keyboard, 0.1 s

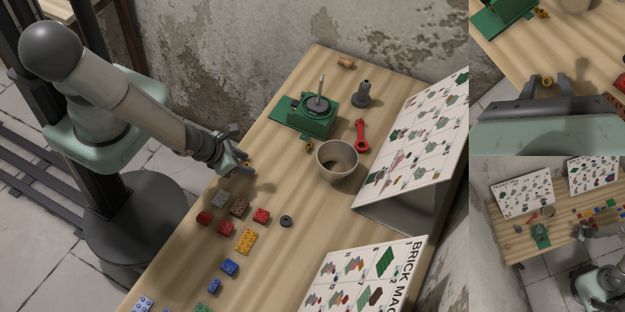R 2 966 660, 63 75 21, 32 -1 -95, 43. Camera 1765, -2 82 58, 100 3 0

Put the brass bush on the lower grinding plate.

> x40
